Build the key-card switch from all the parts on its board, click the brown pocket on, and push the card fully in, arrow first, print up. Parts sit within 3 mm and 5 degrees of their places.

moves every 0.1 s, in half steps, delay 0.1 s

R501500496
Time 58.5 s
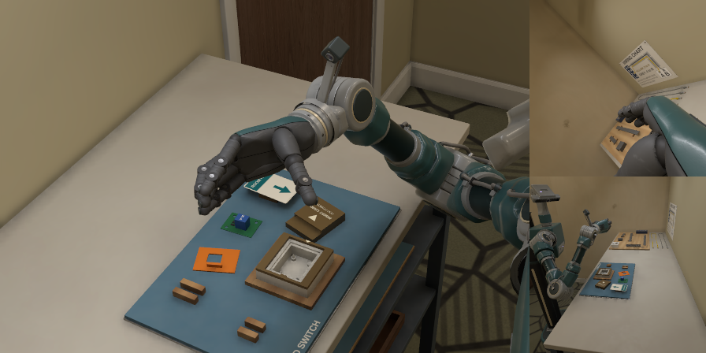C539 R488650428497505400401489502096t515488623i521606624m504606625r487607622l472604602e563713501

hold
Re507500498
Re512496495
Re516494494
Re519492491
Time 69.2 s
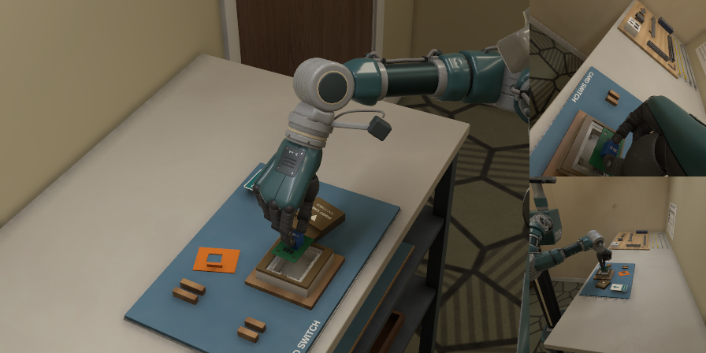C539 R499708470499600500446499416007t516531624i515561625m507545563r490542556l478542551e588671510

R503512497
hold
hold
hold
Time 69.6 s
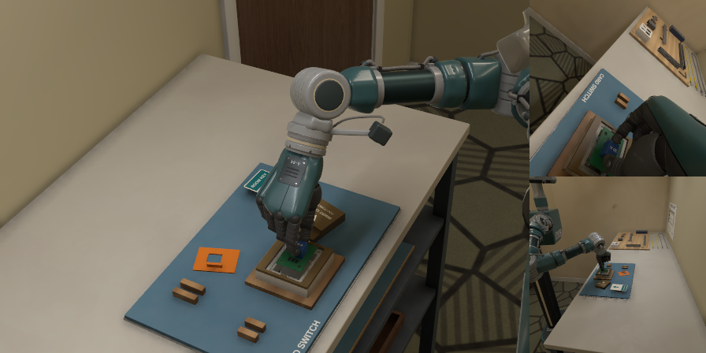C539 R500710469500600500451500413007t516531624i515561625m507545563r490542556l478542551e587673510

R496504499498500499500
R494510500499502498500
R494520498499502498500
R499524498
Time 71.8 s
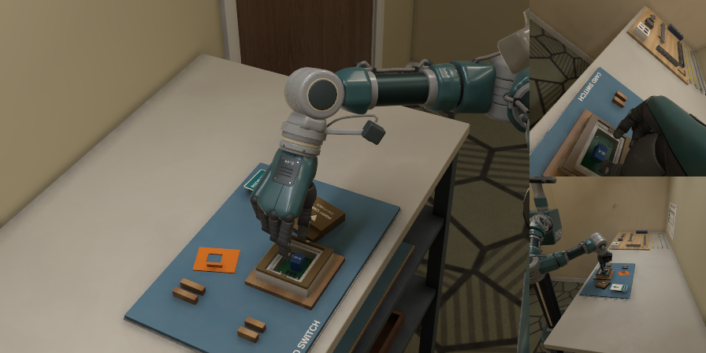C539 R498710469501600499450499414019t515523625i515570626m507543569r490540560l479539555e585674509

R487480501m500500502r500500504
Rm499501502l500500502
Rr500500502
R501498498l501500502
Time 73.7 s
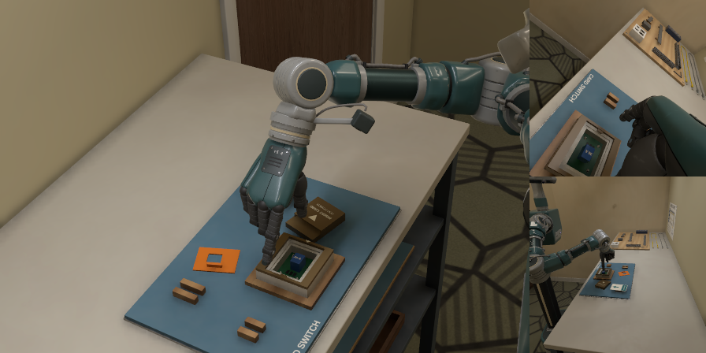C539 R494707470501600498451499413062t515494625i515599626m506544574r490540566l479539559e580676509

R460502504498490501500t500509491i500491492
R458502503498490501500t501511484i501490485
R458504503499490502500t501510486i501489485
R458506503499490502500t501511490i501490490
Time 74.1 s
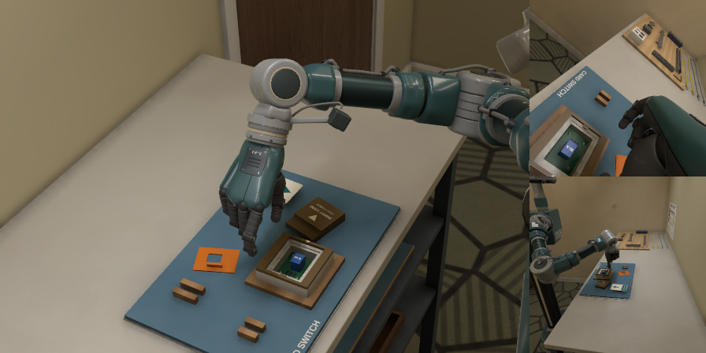C539 R486708471501600497457497410038t516510616i515583618m506544574r490540566l479539559e571680506

R458510503499490502500t500510496i501490496
R458510503499490502500t500505499i501495498m500500499
R460512504499490504500t500499500i500498500m500500499
R462514504497490503500t500501500i500499500m501500500
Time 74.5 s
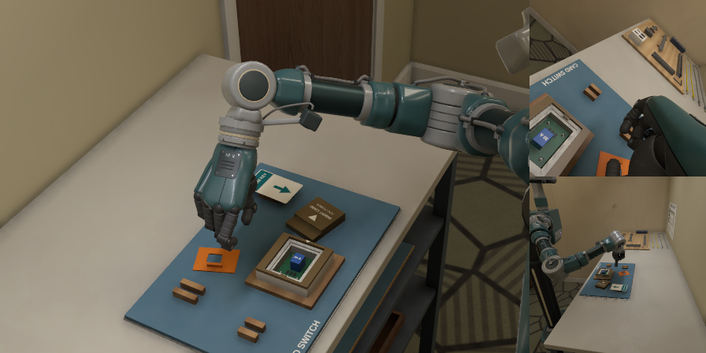C539 R477710472500600496464496407020t516522606i517571607m506544574r490540566l479539559e561683503

R462516504498492501500m500500501
R460518504499492502500
R462516502499492502500t501505498i501494498m500500499r500500499
R466512501499492502500t501511497i502488496m500500497r500500497l500500498
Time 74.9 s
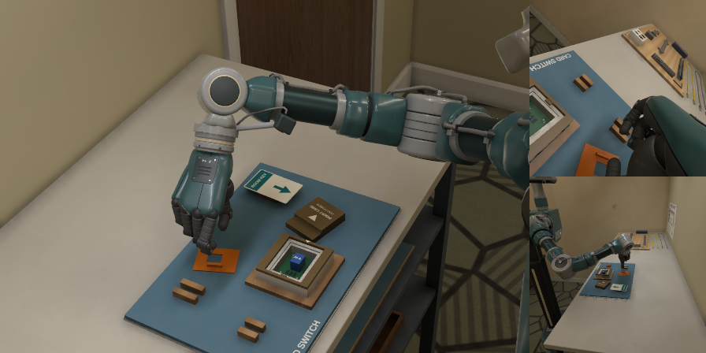C539 R468713473499600494470494405019t516523606i517570607m506544575r490540566l479539559e552684499

R477510500499494502500t500501500i500499500m500500499r499500500l500501500
R487506501i499505502m500500501r500500501l500500501
R496502499500498500500t500494502
Rt500497501
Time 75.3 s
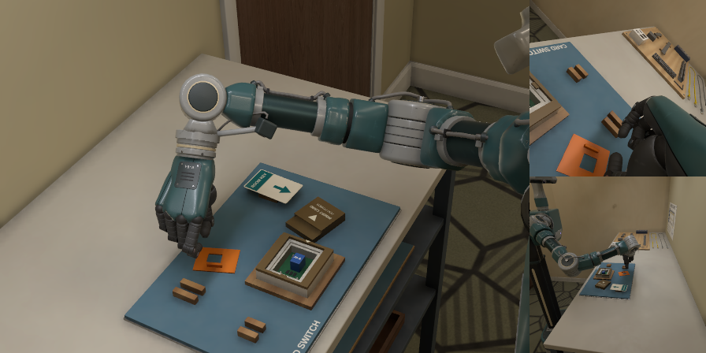C539 R463716474498600493474493404013t517527605i517566607m506544573r490540565l479539559e546684496

R501498498
R501498498
R501500498t500503500i500497500
R505506495t501505500i501495500
R508516494
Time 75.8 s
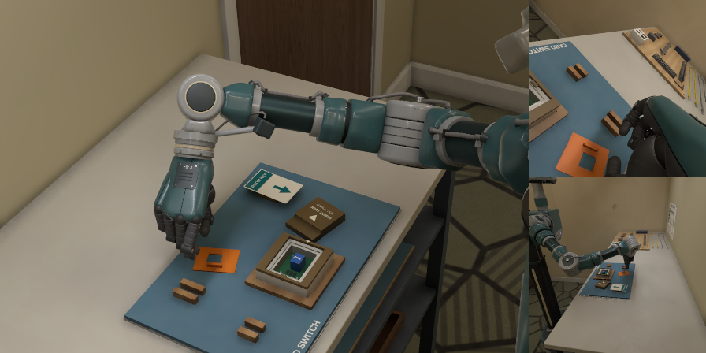C539 R462716474499600493475493403015t517526606i517568608m506544574r490540566l479539560e545684496

R512528493i501495500
R515536492
R512534493501502502500t500501500
R508526494t500502500
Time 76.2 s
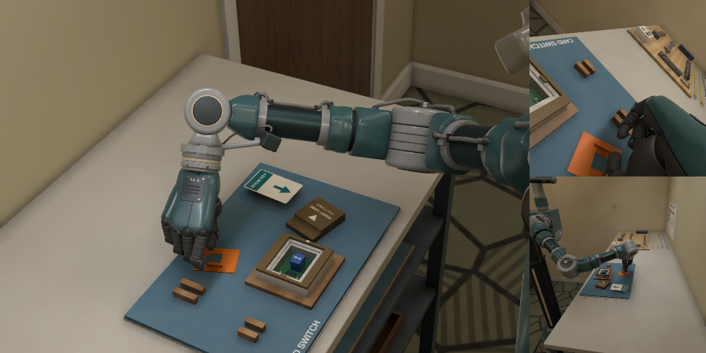C539 R465722473498600493475493403009t518529606i518563608m506544574r490540566l479539560e548687496

R503516495500500500500
R503510497t500502498i500495498m500500499r500500499l500500499
R501504496t500501500i500499500m500500501r500500501l500501500
Rt500503499i500497499m500500499r500501500l500500499
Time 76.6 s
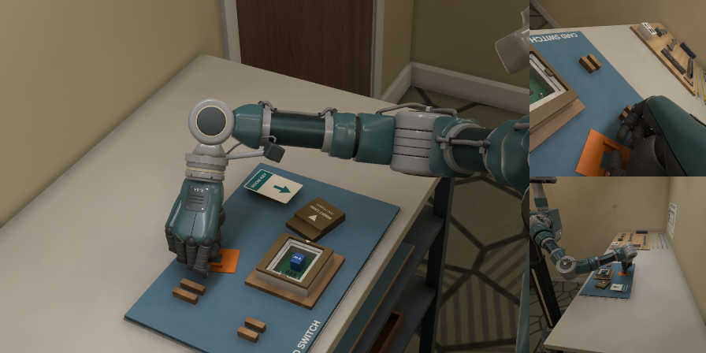C539 R465726473498600494474493404005t518532606i518560607m506544574r490540565l479539559e549688496

Rt500500501i500502501m500500501r500500501l500500501
hold
Rt500501501i500498501
Rt500504500i500495500
Rt500505500
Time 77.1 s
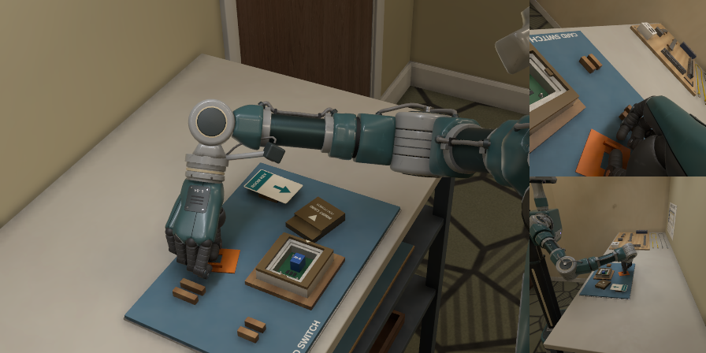C539 R465726473498600494474493404004t518533606i518561608m506543574r490540566l478539560e549688495

Ri501495500
Ri501495500
Rt500501500i501495500
Rt500502500
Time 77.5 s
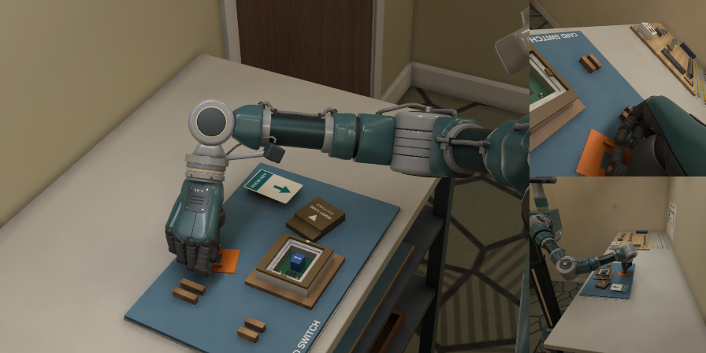C539 R465726473498600494474493404000t518538606i519554608m506543574r490540566l478539560e549688495

Rt500499500i500499500
Rt501506496i501493496m500500498r500500498l500500498
Rt502513491i503487490m500500497r500500497l501500497
Rt503518488i504483487m500500497
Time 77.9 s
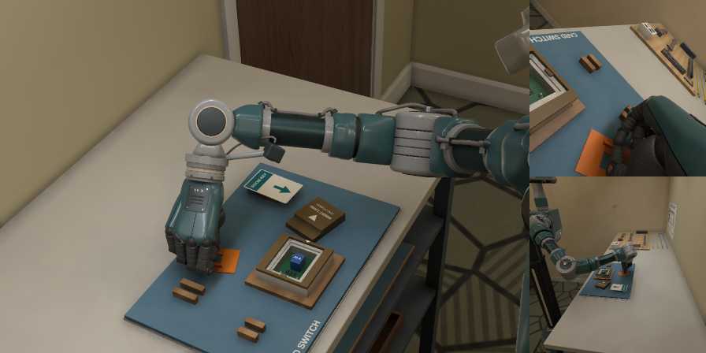C539 R465726473498600494474493404000t518537606i519552608m506544574r490540566l478539560e549688495

Rm500500497r500500497l501501497
Rt503520487i504482486m500500497r500500497
Rm500500497l500500498
Rm500500497r500500497l500500498
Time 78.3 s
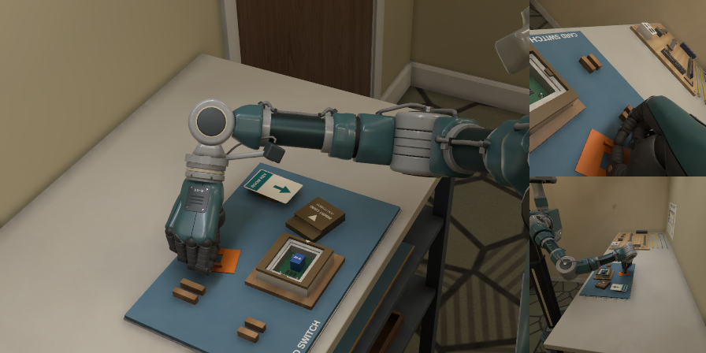C539 R465726473498600494474493404000t518538606i519552608m507544570r491540562l479540556e549688495

hold
Rm500500497r500500497l500501498
hold
R502496499m500500497r499501498l500501498
R502484499
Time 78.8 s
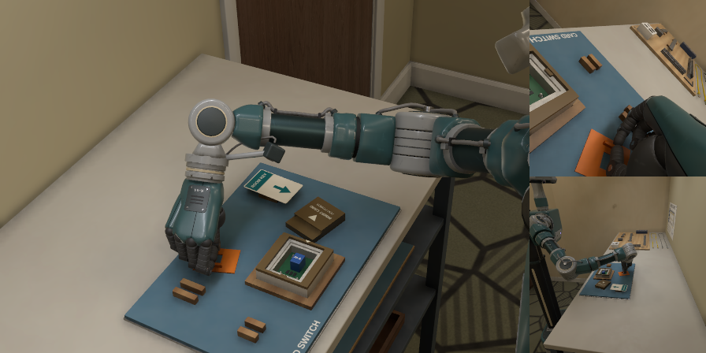C539 R465726473498600494474493404000t518538606i519552608m507544566r491540558l479540553e549688495

R503466497500502500500
R507442496500512500500t503519487m500501498r500501499l500501499
R515430498500524500500e529478524
R525444499500542500500e556482532
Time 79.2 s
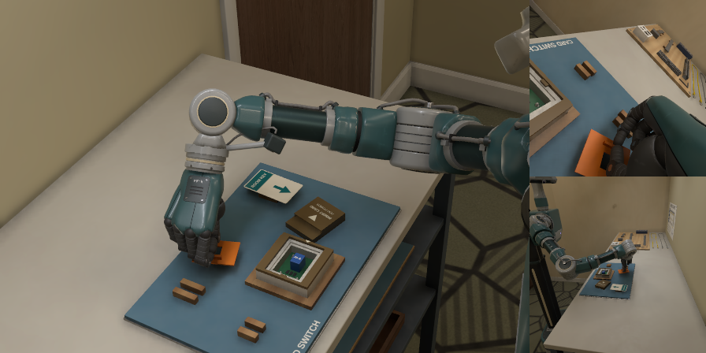C539 R466719472498600494471493404000t518538607i519552608m507544564r490541557l478541552e550687497

R534468499498556499500r500502499
R538486498496562499500
R536490497496564499500
R534494497496566499500
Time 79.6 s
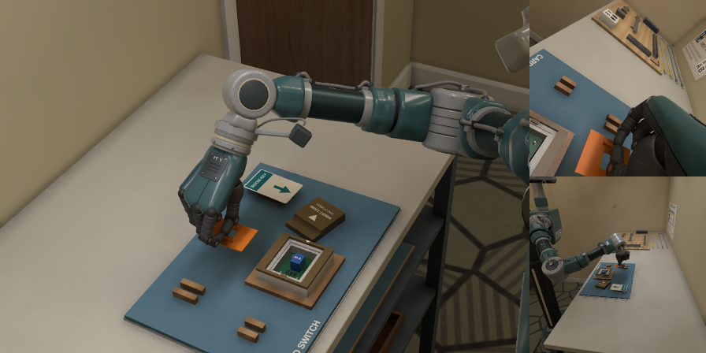C539 R472711473496600494439492421000t518538607i519552608m507545562r490543556l478542551e565684503

R534496497498564501500
R536498497498564501500
R536500495498564501500
R536500495496566501500
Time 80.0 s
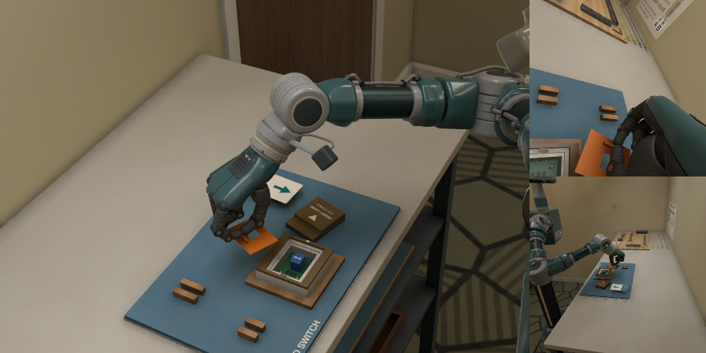C539 R479711473493600495410491457000t518538607i519552608m507545562r490543556l478542551e581679507

R536500495496566501500
R534498497498564499500
R534500497498564499500
R534500499498566501500
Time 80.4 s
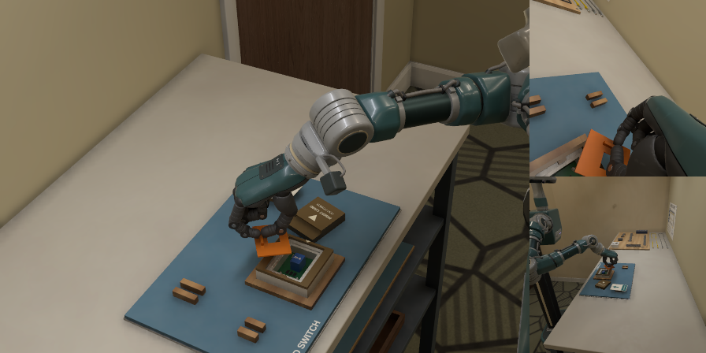C539 R486711473490599497401490502000t518538607i519552608m507545562r490543556l478542551e590676508

R535502499499566502500
R534506499499562502500
R528512497499554502500
R518522496500534500500
